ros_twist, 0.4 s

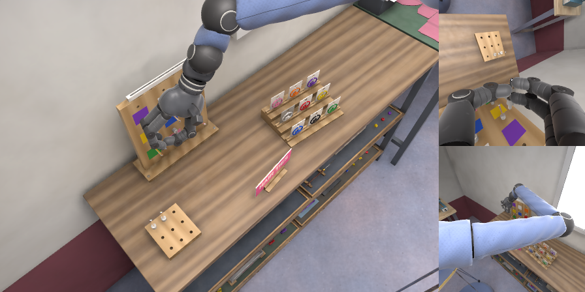R 812 -10 276, 18 55 -82, 43 70 57, 0, tips 0 -12 159, 15 9 160, -15 8 159. Base. Camera 340 300 1069, 37 -41 -83, -79 -61 -5

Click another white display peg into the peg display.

twist: {linear: {x: 0.108, y: -0.056, z: 0.046}, angular: {x: -0.54, y: -0.14, z: 0.51}}
gripper: {position: 0.000}
thumb: {thumb_x: 0.000, thumb_y: 0.000, thumb_z: 0.000}
index: {index_x: 0.000, index_y: 0.000, index_z: 0.000}
middle: {middle_x: 0.000, middle_y: 0.000, middle_z: 0.000}
cmd_vel: {linear: {x: 0.000, y: 0.000}, angular: {z: 0.000}}
